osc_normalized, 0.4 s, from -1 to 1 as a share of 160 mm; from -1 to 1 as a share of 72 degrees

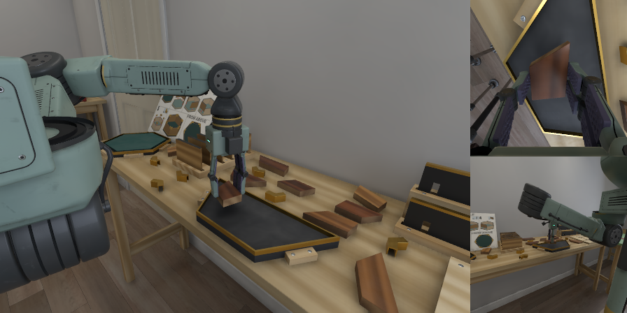R 578 38 83, 1 0 -100, 90 -44 1, 49. Camera 176 -309 377, 72 58 -38, 63 -78 2

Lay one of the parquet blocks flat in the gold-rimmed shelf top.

[-0.192, 0.099, -0.039, 0.001, 0.000, 0.233, 0.27]
